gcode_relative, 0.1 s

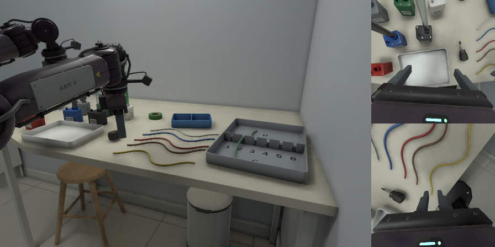R 410 -104 893, 8 1 -100, -67 -74 -6, 22. L 431 151 972, 24 0 -97, 0 -100 0, 110. Camera -18 -581 1123, 81 49 -32, 52 -85 0

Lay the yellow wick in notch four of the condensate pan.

T1 G91 G1 X-1.4 Y3.9 Z-7.5 A-0.3 B1.1 C-1.3 S21.8
